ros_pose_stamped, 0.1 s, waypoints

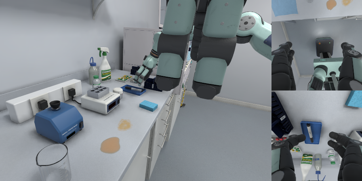R 840 -426 1005, 39 -4 -92, 11 99 0, 72, tips 0 -47 172, 15 48 174, -15 49 174. L 536 189 1265, 0 0 -100, 0 -100 0, 152, tips 0 92 177, 15 -91 178, -15 -91 178. Camera 530 399 1290, 36 -85 -38, -91 -41 5
right_pose: {position: {x: 0.8405, y: -0.4262, z: 1.0052}, orientation: {x: 0.054, y: 0.978, z: -0.011, w: 0.199}}
right_gripper: {position: 0.0724}
right_thumb: {thumb_x: 0.0000, thumb_y: -0.0465, thumb_z: 0.1717}
right_index: {index_x: 0.0152, index_y: 0.0482, index_z: 0.1737}
right_middle: {middle_x: -0.0152, middle_y: 0.0485, middle_z: 0.1737}
left_pose: {position: {x: 0.5359, y: 0.1892, z: 1.2647}, orientation: {x: -1.000, y: 0.000, z: 0.000, w: 0.000}}
left_gripper: {position: 0.1523}
left_thumb: {thumb_x: 0.0000, thumb_y: 0.0921, thumb_z: 0.1765}
left_index: {index_x: 0.0152, index_y: -0.0906, index_z: 0.1780}
left_middle: {middle_x: -0.0152, middle_y: -0.0906, middle_z: 0.1780}

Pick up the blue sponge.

right_pose: {position: {x: 0.8404, y: -0.4264, z: 1.0045}, orientation: {x: 0.049, y: 0.979, z: -0.011, w: 0.200}}
right_gripper: {position: 0.1502}
right_thumb: {thumb_x: 0.0000, thumb_y: -0.0875, thumb_z: 0.1777}
right_index: {index_x: 0.0152, index_y: 0.0852, index_z: 0.1787}
right_middle: {middle_x: -0.0152, middle_y: 0.0855, middle_z: 0.1787}
left_pose: {position: {x: 0.5358, y: 0.1893, z: 1.2649}, orientation: {x: -1.000, y: 0.000, z: 0.000, w: 0.000}}
